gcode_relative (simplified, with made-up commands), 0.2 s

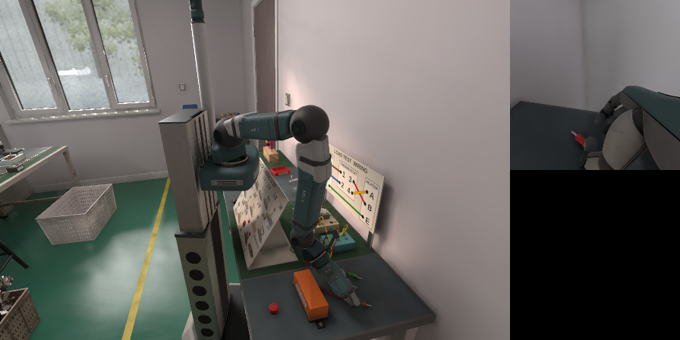R 469 -303 835, 63 10 -77, 15 -99 0, 12, tips 17 28 106, 18 66 108, 6 43 75. Base. Camera 234 -839 1491, -10 91 -40, 100 9 -4

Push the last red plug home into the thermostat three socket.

G91 G1 X2.9 Y0.2 Z-4.2 A-0.1 B0.7 C0.7 S15.9
M100 (thumb) -0.8 -2.2 -0.3
M100 (index) -0.9 2.4 0.1
